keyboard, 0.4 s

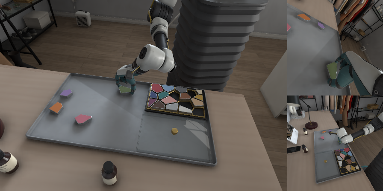R -52 521 575, 0 100 0, -83 -1 56, 37, tips 15 11 124, 15 83 125, 6 43 66, -10 40 59, -21 39 53. Base. Camera 544, 4 70 72, 100 -5 0

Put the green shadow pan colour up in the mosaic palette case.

> a1 r11 x15 middle 0 1 -3 ring -1 2 -1 little 0 1 -1
